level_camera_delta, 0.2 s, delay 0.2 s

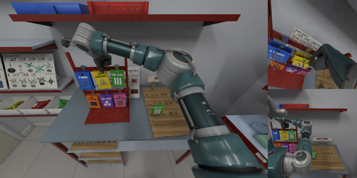R -183 244 478, -5 100 8, 9 -8 99, 0, tips 15 37 125, 17 53 126, 6 45 64, -10 42 57, -22 41 52. Base. Camera 626, 0 63 78, 100 0 0

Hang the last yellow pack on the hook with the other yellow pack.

R500488501500500500503t500495500i499507501m500499504r500498502l500499502 B500500500
